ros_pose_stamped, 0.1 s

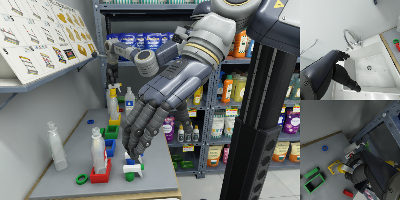R 452 -576 295, -1 28 -96, 2 -96 -28, 22, tips 15 28 124, 24 63 125, 6 66 125, -10 41 57, -22 41 52. L 518 196 399, 0 0 -100, -100 0 0, 96, tips 15 12 123, 21 -106 124, 4 -106 125, -13 -107 122, -28 -104 102. Base. Camera 637 416 563, -38 -85 -36, -91 41 -1
right_pose: {position: {x: 0.4522, y: -0.5764, z: 0.2949}, orientation: {x: -0.990, y: -0.012, z: 0.002, w: 0.141}}
right_gripper: {position: 0.0218}
right_thumb: {thumb_x: 0.0145, thumb_y: 0.0277, thumb_z: 0.1243}
right_index: {index_x: 0.0236, index_y: 0.0633, index_z: 0.1250}
right_middle: {middle_x: 0.0065, middle_y: 0.0657, middle_z: 0.1254}
right_ring: {ring_x: -0.0097, ring_y: 0.0410, ring_z: 0.0570}
right_little: {little_x: -0.0222, little_y: 0.0411, little_z: 0.0518}
left_pose: {position: {x: 0.5177, y: 0.1964, z: 0.3989}, orientation: {x: 0.707, y: -0.707, z: -0.001, w: 0.001}}
left_gripper: {position: 0.0960}
left_thumb: {thumb_x: 0.0151, thumb_y: 0.0120, thumb_z: 0.1231}
left_index: {index_x: 0.0211, index_y: -0.1057, index_z: 0.1242}
left_middle: {middle_x: 0.0040, middle_y: -0.1062, middle_z: 0.1253}
left_ring: {ring_x: -0.0125, ring_y: -0.1069, ring_z: 0.1215}
left_little: {little_x: -0.0281, little_y: -0.1044, little_z: 0.1022}
base: {forward: 0.0000, left: 0.0000, turn_left: 0.000}

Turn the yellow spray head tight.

right_pose: {position: {x: 0.4521, y: -0.5757, z: 0.3112}, orientation: {x: -0.988, y: -0.060, z: 0.009, w: 0.141}}
right_gripper: {position: 0.0366}
right_thumb: {thumb_x: 0.0145, thumb_y: 0.0207, thumb_z: 0.1243}
right_index: {index_x: 0.0236, index_y: 0.0721, index_z: 0.1250}
right_middle: {middle_x: 0.0064, middle_y: 0.0735, middle_z: 0.1253}
right_ring: {ring_x: -0.0097, ring_y: 0.0400, ring_z: 0.0600}
right_little: {little_x: -0.0222, little_y: 0.0411, little_z: 0.0548}
left_pose: {position: {x: 0.5177, y: 0.1963, z: 0.3989}, orientation: {x: 0.707, y: -0.707, z: -0.001, w: 0.001}}
base: {forward: 0.0001, left: -0.0001, turn_left: 0.000}
